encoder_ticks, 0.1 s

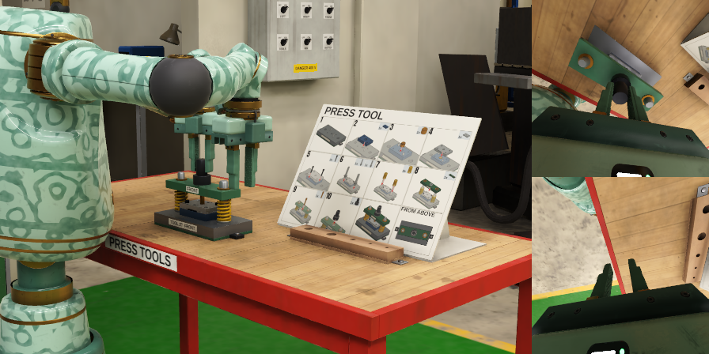R joints 90 60 -84 126 127 -114 -17, 379 -249 159, -2 0 -100, 87 50 -2, 29. L joints 71 19 -70 120 133 -146 -156, 349 47 141, 0 1 -100, 78 -62 0, 24. Torso joints 350. Base. Camera 87 -1723 439, 22 96 -18, 97 -22 0
3076,2735,1095,3484,3491,752,1857,29,2860,2264,1257,3417,3560,388,275,24,350,0,0,2048

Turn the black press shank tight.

3076,2736,1095,3483,3491,752,1856,29,2862,2261,1256,3407,3563,389,275,38,350,0,0,2048
